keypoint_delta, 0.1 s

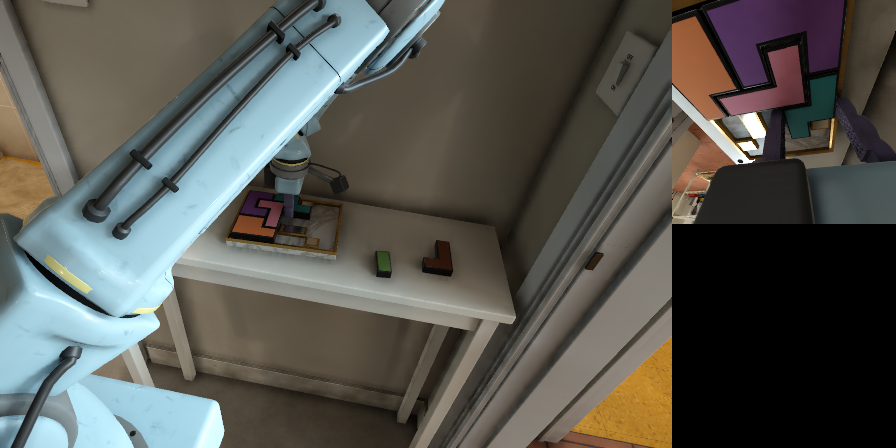R -46 468 594, 0 100 1, 10 -1 100, 51. Camera 1351, 6 64 77, 100 -9 0

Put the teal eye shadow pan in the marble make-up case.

R500500499498500484501500514
